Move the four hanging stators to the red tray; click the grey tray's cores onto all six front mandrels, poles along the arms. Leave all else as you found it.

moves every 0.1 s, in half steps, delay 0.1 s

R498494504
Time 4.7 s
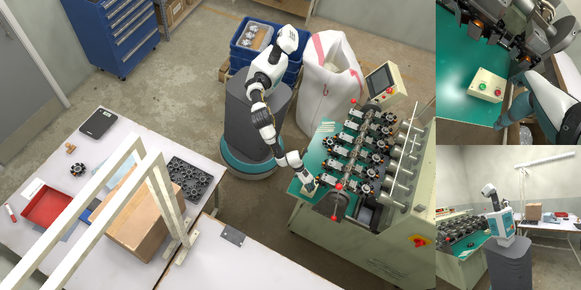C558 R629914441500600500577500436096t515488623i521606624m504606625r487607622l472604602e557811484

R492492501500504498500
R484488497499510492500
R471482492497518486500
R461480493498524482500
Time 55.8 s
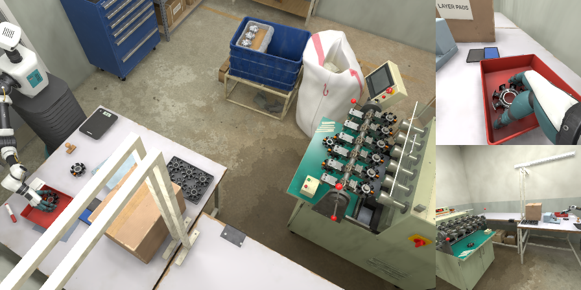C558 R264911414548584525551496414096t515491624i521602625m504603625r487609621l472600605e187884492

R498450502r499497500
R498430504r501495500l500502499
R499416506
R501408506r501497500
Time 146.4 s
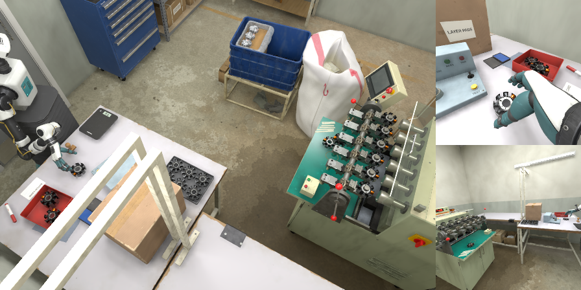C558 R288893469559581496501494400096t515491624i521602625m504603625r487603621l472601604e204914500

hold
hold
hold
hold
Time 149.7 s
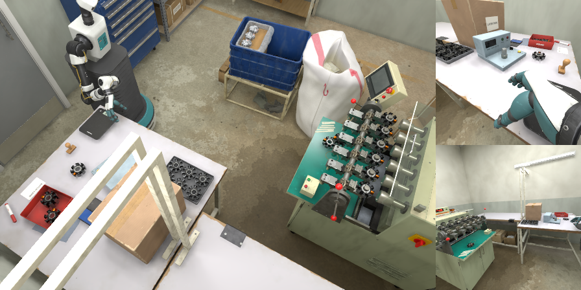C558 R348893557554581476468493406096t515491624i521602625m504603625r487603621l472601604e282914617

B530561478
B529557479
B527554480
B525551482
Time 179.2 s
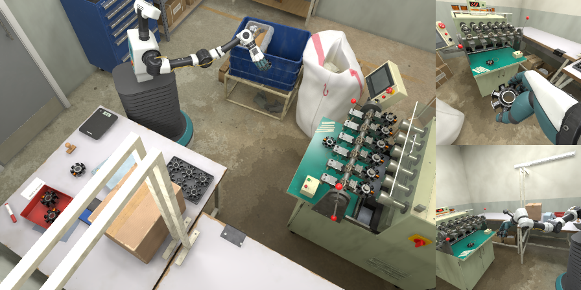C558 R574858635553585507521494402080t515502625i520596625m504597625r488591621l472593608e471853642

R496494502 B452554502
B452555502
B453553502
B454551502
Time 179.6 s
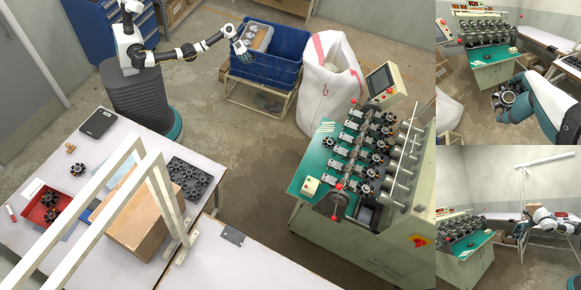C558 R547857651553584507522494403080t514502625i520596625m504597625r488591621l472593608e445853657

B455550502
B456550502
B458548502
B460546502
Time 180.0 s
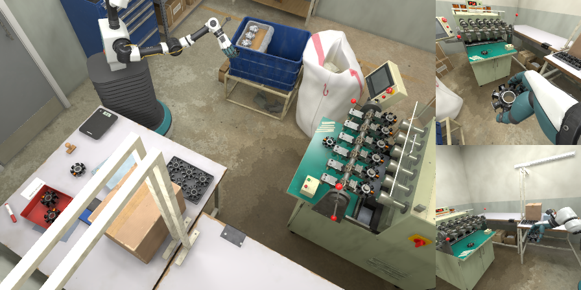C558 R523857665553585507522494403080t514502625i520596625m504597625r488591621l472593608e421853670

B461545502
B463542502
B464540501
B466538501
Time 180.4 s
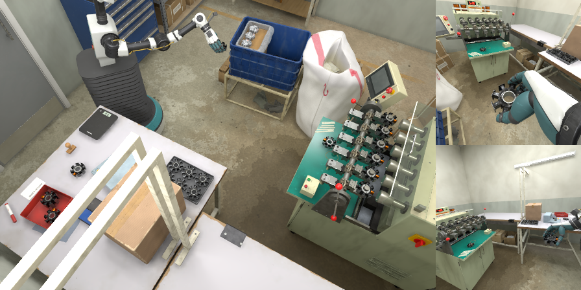C558 R503858677553585508523494403080t514502625i520596625m504597625r488591621l472593608e400853682

B469536501
B471533502
B473530502
B476527501
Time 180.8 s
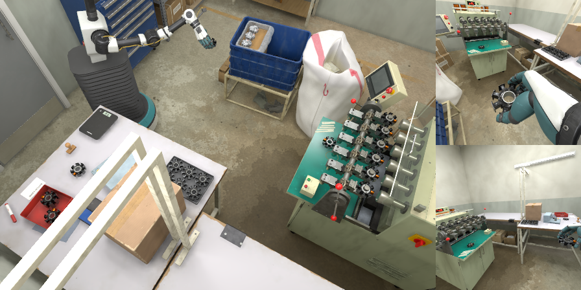C558 R486857686553585508523494403080t514502625i520596625m504597625r488591621l472593608e383853691

B478524501
B481521501
B484519501
B487516500
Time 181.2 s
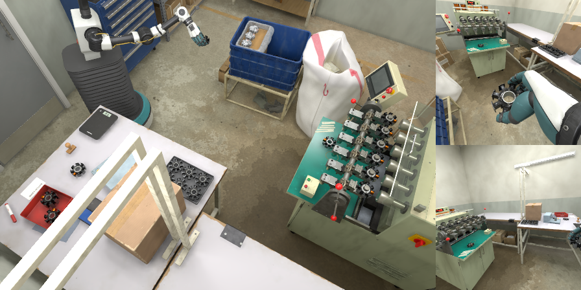C558 R475857692553585508524494403080t514502625i520596625m504598625r488591621l472593608e372853696

B489512500
B492509500
B494506500
hold
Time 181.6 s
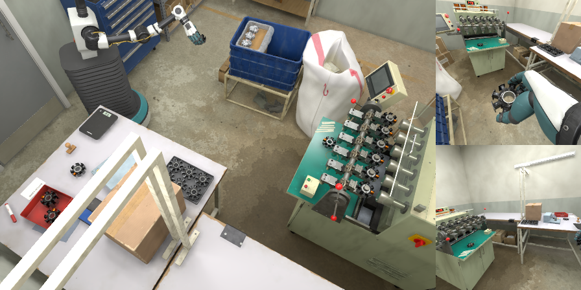C558 R470857695553585508524494403080t514502625i520596625m504597625r488591621l472593608e368853699

B498499500
Rt505556487i500462498 B497496498
B493492495
B489488492
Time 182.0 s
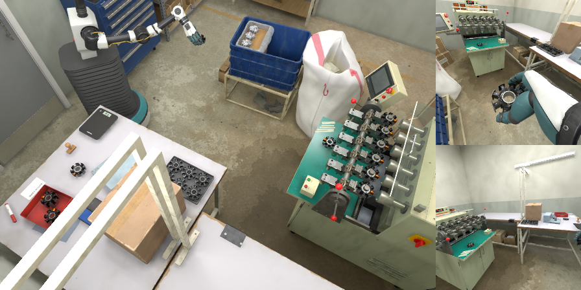C558 R470858692553585507523494403080t514502625i521596625m504597625r488591621l472593608e367853696

B486484489
B483480487
B480477485
B476474483
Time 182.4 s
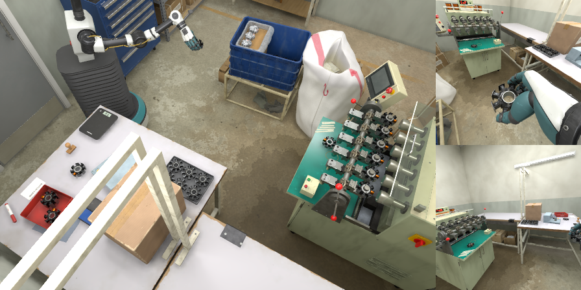C558 R465858675553585506520494402080t514502625i521596625m504597625r488591621l472593608e363853683

B474472481
B471469479
B468465477
B466463475
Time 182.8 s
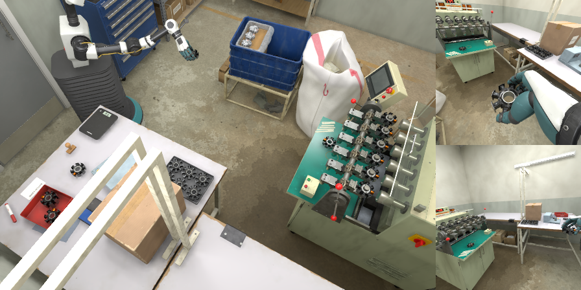C558 R457858647553585502514494401080t514502625i521596625m504597625r488591621l472593608e355853661

Rt506555487m500479499r499497501 B465462474
B463459473
Rr500495500 B462457472
Rm501480499r500493500 B460457471
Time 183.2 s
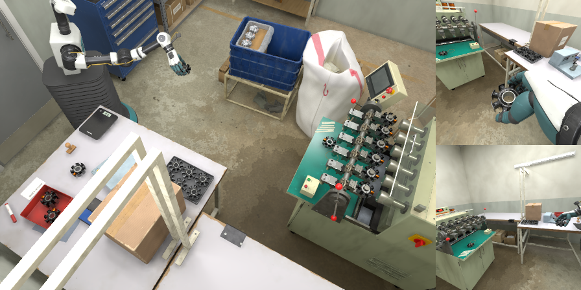C558 R444858611553585498506494400080t516502625i521596625m504597625r487590622l472593608e343853633

Ri499462497r500496500 B460457470
Rr499501500 B459456470
B459455471
Rr500499500 B459455471
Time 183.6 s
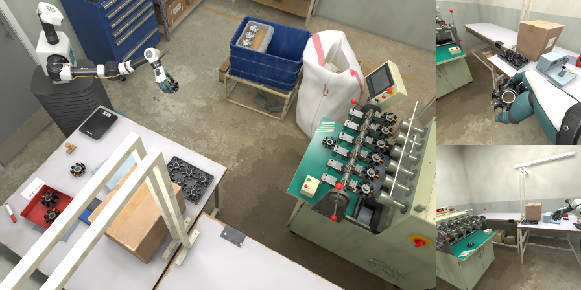C558 R425858572553585494497494400080t516502625i521596625m504597625r487591622l472593608e327853603

Rt503556487r500494500 B460456471
B460457470
Rr500498500 B460457471
Rr500501500 B461458472
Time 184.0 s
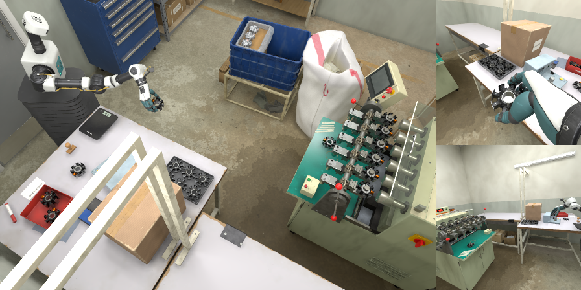C558 R405858537552585489489494401080t516502625i521596625m504597625r488589622l472593608e310853576

B464460474
Rr500497500 B465462474
Rt503556487r500493500 B467464476
B470467478
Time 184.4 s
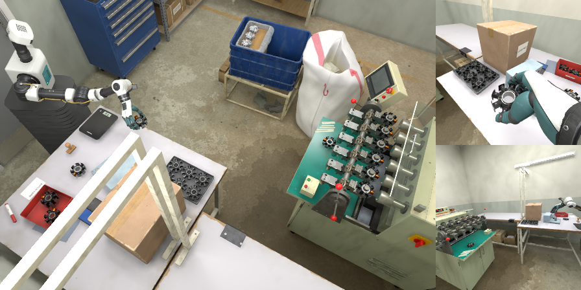C558 R384858506551585486482495402080t515502625i521596625m504597625r488590622l472593608e292853553

Rr500499500 B473469480
Rr500501500 B475472482
B477475483
Rr500495500 B481479486
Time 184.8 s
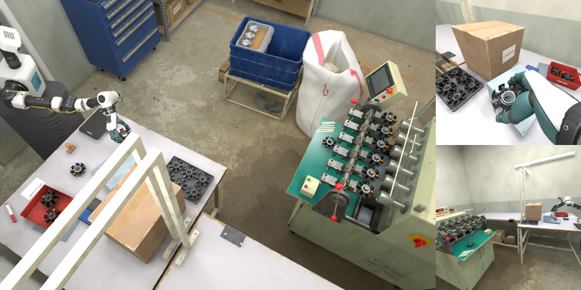C558 R367858485551585483477494403080t515502625i521596625m504597625r488591622l472593608e278853537

Rr500492500 B484482488
B488486491
Rr500499500 B491489493
Rr499501500 B494493495
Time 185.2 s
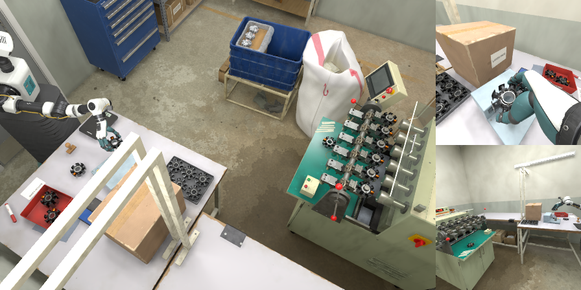C558 R358857475550585481474494404080t515502625i521596625m504597625r488590622l472593608e270853528

hold
Rr500495500
Rr500492500
Rr500494500
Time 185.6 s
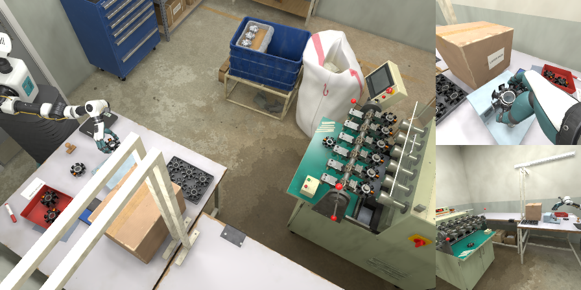C558 R357857474550585481473494404080t514502625i521596625m504597625r488590622l472593608e269853527

Rr499500500
hold
hold
Rr500494500
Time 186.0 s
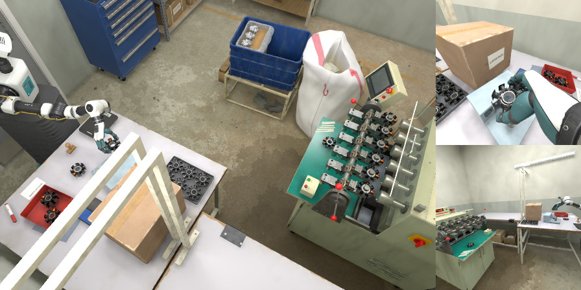C558 R357858473550585481473494404080t514502625i521596625m504597625r488590622l472593608e269853527

hold
Rr500496500
Rr500499500
R494494501
R487488489500502500500
R476480474500504500500r500496500
R462468453500508500500
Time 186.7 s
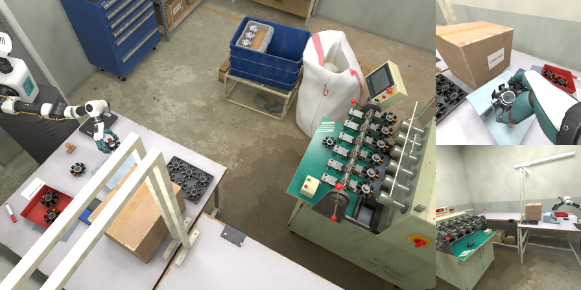C558 R356857472550585481473494404080t514502625i521596625m504597625r488590622l472593608e269853526

R448460436498510500500
R442454427498512498500r499498500
R439452423498514498500
R439452423500514500500
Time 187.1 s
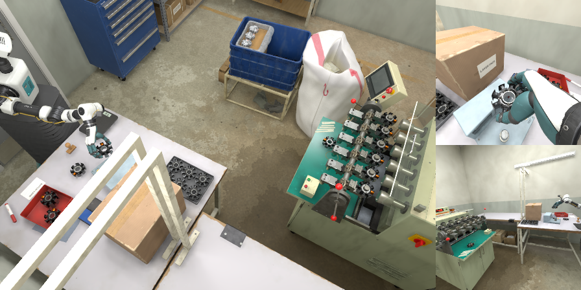C558 R346850458549584477466494406080t514502625i521596625m504597625r488590622l472593608e268854518

R439452421500514500500
R437460423498512500500
R433470421498512498500
R429486424498514498500
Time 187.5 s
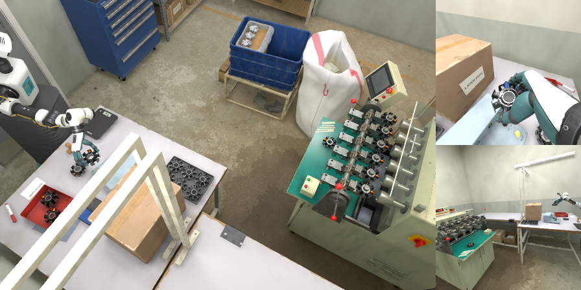C558 R335842442547584472458494410080t514502625i521596625m504597625r488590622l472593608e265852508

R426502426498514500500
R424524432498512500500
R427536438500510500500
R427550444500510500500
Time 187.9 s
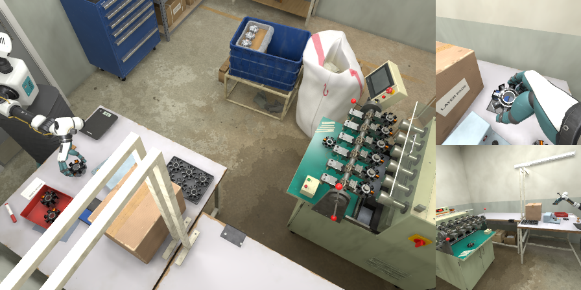C558 R320845427545583468450493414080t514502625i521596625m504597625r488590622l472593608e259860497

R428554450498510500500
R428560452498510498500
R430560452498510498500t505555487i499461497
R430562452500510500500
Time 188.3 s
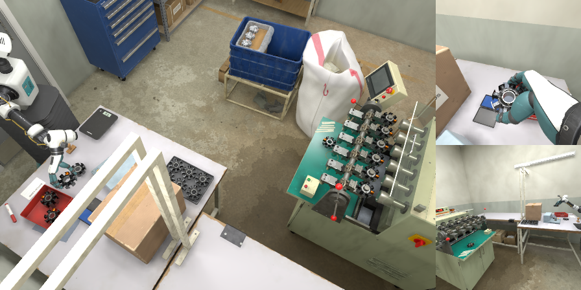C558 R307857415543583464444493417080t514502625i521596625m504597625r488590622l472593608e247873487

R428562452500508500500
R430560452500508500500
R430558452498510500500
R430560452498510500500
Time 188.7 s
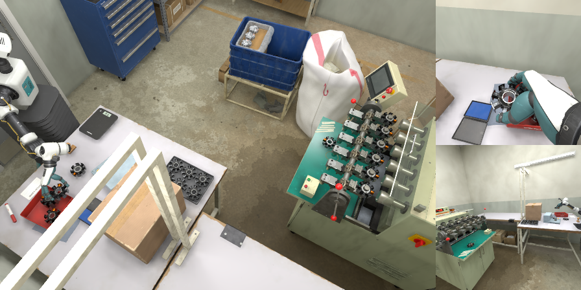C558 R293871405541583462440493421080t515502625i521596625m504597625r488590622l472593608e231881478

R428560452500508498500
R430558452500508498500
R434554455500508500500
R447542464498508500500
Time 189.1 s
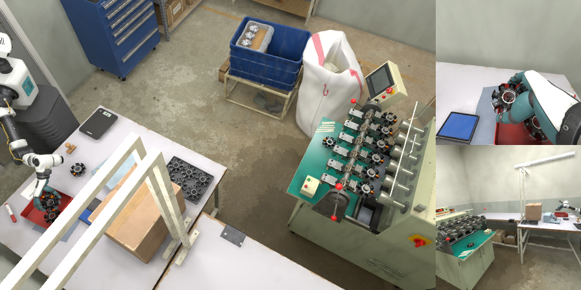C558 R279884395540582459435494424080t515502625i521596625m504597625r488590622l472593608e213884469

R460528475
R479512488
hold
hold
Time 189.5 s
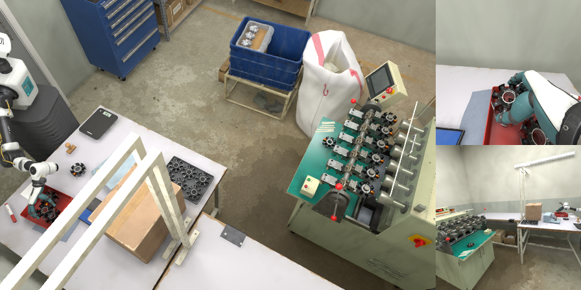C558 R273890390539582457433493426080t515502625i521596625m504597625r488590622l472593608e206883467

hold
hold
R500510502502504500500
R502526502502506498500
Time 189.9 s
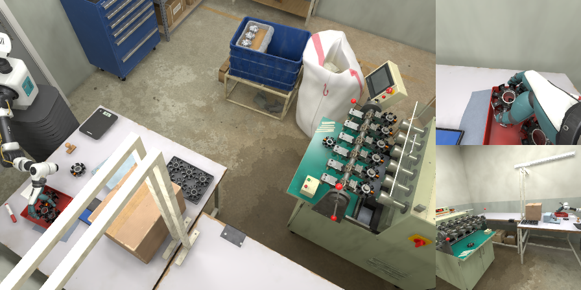C558 R273890389538582457432493427080t515502625i521596625m504597625r488590622l472593608e207883467

R502544502
R500548502
R498544502
R496532504
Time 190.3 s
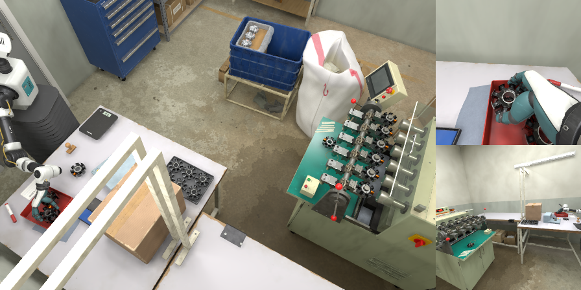C558 R274901389538582457431494428080t515502625i521596625m504597625r488590622l472593608e207887470

R496518502
R496512504
R498504502
hold
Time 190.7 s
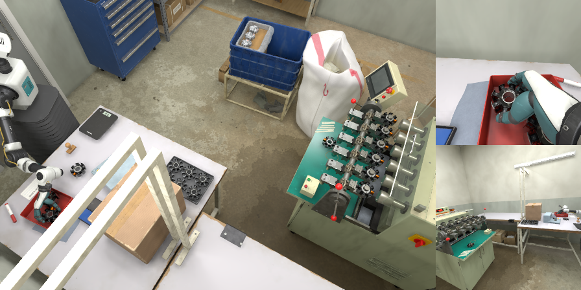C558 R273904389538582457431494428080t515502625i521596625m504597625r488590622l472593608e206888470

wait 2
R498498502t502530498i499480501m501490500r500499500
Rt499500500i500499500m500499500r500500501
Rt500498500i500502500m500502500r500502500l500502499
Rt500497500i500504500m500504500r500505500l500504498
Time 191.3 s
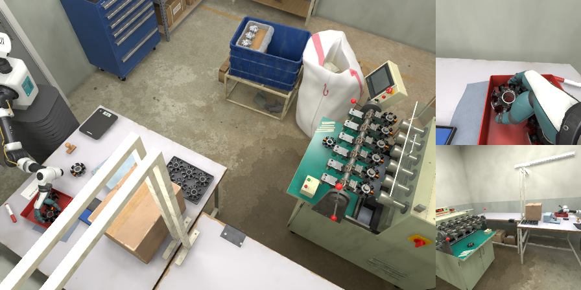C558 R274904389538582457431494428084t515498624i521597625m504598625r488591622l472593608e207888471

Rt500493500i500504501m500507500r500512499l500508496
Rt500492499i500505500m500505500
Rt500495499i500502500m500501500
Rr500502500l499506497
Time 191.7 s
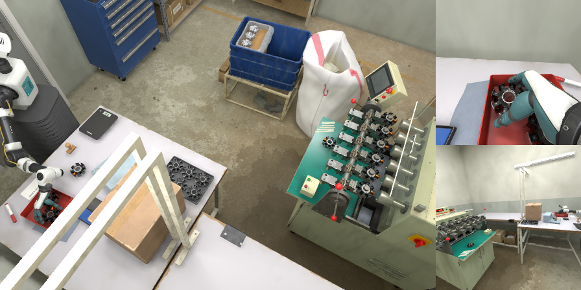C558 R274905389538582457431494428096t515491624i521603625m504604625r488602621l473597606e207888471

hold
hold
R498486502
R498470502
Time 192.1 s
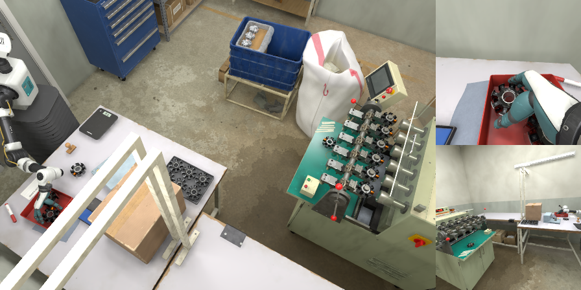C558 R274904389538582457431494428096t515491624i521603625m504603625r488603622l472600605e207888471

R498448502
R498432504
R498430502
R498440502
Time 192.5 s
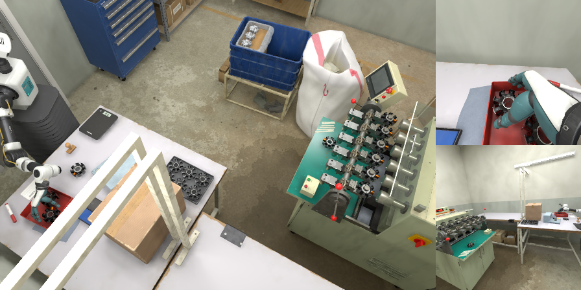C558 R274893389538582457431494428096t515491624i521603625m504603625r488603622l472600605e208885468

R498460502
R498478502
hold
hold
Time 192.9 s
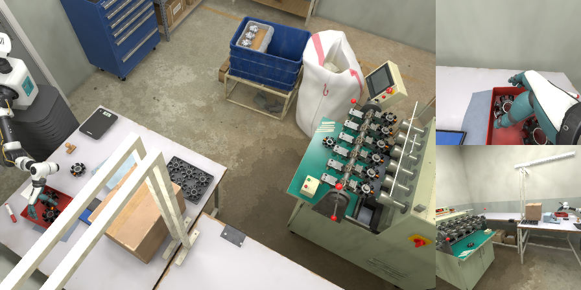C558 R274888389538582457431494428096t515491624i521603625m504603625r488603622l472600605e209883468

hold
Rm500499500
Ri498501500m500483498r500492501l500501500
Rt500498500i496502499m500457485r500464495l501481505
Rt500497500i495503499m502446461r501444473l505451495
Rt500497499m502462454r502449449l507441469
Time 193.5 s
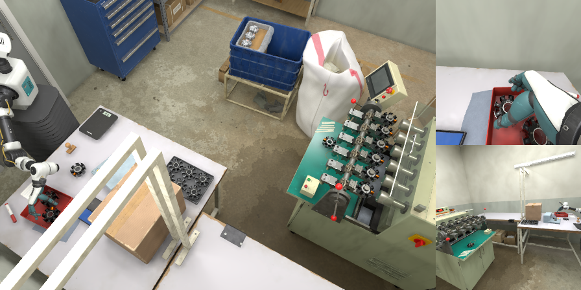C558 R274888389538582457431494428078t515489623i517604625m504559609r489566615l474577609e209883468

Rm502484466r501474455l505462452
Rr501494472l501488463
Rm500499495l500501485
Rr500501496l501500498
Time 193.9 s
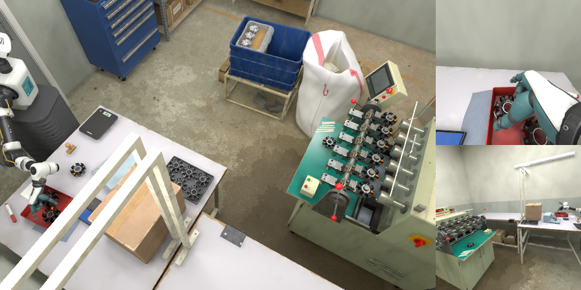C558 R274889389538582457431494428072t515488623i516605624m506544575r490540568l478539563e209883468

Rm500500499r500500498l501500498
hold
Rl500500497
hold
Rl500500499
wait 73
R498492504t501502501i500498501
R507484513500496502500t500518502i499483502
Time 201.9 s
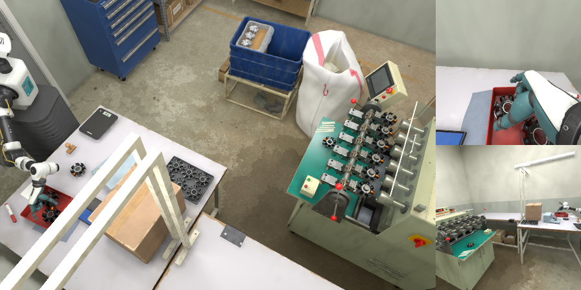C558 R274888389538582457431494428072t515488623i516605624m506544574r490540566l479539560e209883468

R516472523502492504500
R529458538504484506500i500487500
R540444549505478508500t500509499i500491499
R547436558505474510500t500511500i500490500
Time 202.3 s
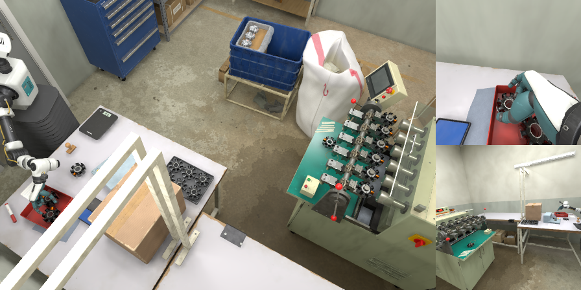C558 R279882396539584463438494422043t515507625i515586625m506544574r490540566l479539560e214882469

R549432560507474509500t500512500i500488500
R551432560507474509500t501514499i501487499m500500499r500501499l500500499
R551434560507474509500t500501500i500496500m501500500r500501500l501500500
R551434560507474509500t500499500i500498500m500500501
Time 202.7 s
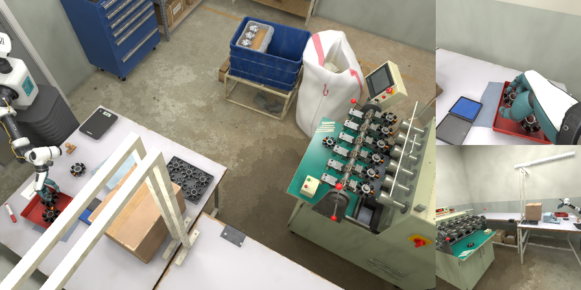C558 R290869408539588474454494412023t515520624i515573625m506543574r490540565l478539559e228880475

R549432560507474509500t500498500i500502500m500500501r500500501
R549432560507472507500t500501500i500501500
R549432560507472507500
R549434558507474509500
